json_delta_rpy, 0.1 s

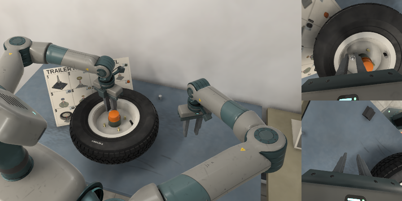R 634 -222 158, -1 0 -100, -67 75 0, 39. L 572 155 160, 0 0 -100, -9 -100 0, 25. Base. Camera -67 -404 1086, 61 33 -72, 48 -87 1

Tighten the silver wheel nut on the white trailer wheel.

{"left": {"position": {"x": -0.1, "y": 1.4, "z": -0.8}, "rotation": {"roll": 0.4, "pitch": -0.2, "yaw": 6.4}, "grip": 0.26}}
